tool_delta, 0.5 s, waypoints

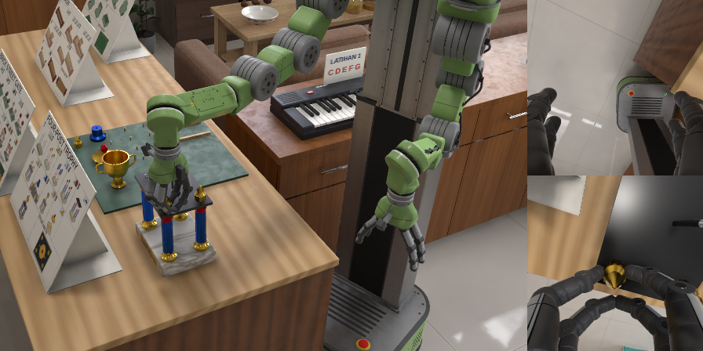R -183 984 1253, 0 100 0, 67 0 74, 19, tips 19 -18 145, 18 17 145, -18 5 141, -18 -5 141. L 346 1048 1196, 0 100 0, -78 0 63, 126, tips 18 74 147, 18 -74 147, -18 -74 147, -18 74 147. Base. Camera 1956, 2 58 82, 100 -4 0

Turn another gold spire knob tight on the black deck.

R509484499501500634485t500523489i501467481m500481489r500519489 L500500500500500500500 B500500500
